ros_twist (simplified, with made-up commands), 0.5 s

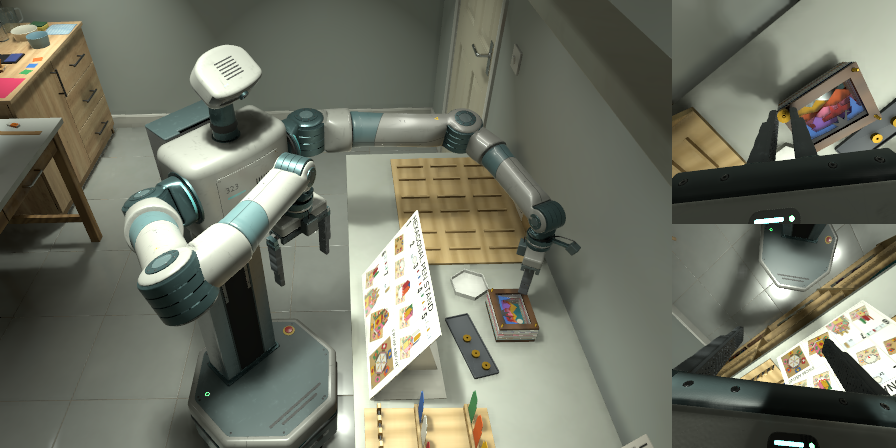R 358 -45 337, 0 0 -100, 0 100 0, 128. L 681 482 78, 0 0 -100, 33 -94 0, 19. Base. Camera 1036 -586 1227, -54 52 -67, 71 71 -3

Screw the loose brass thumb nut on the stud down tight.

right_twist: {linear: {x: 0.000, y: 0.000, z: 0.000}, angular: {x: 0.00, y: 0.00, z: 0.00}}
right_gripper: {position: 0.128}
left_twist: {linear: {x: 0.000, y: -0.002, z: 0.003}, angular: {x: 0.02, y: 0.00, z: -0.11}}
left_gripper: {position: 0.000}
cmd_vel: {linear: {x: 0.000, y: 0.000}, angular: {z: 0.000}}
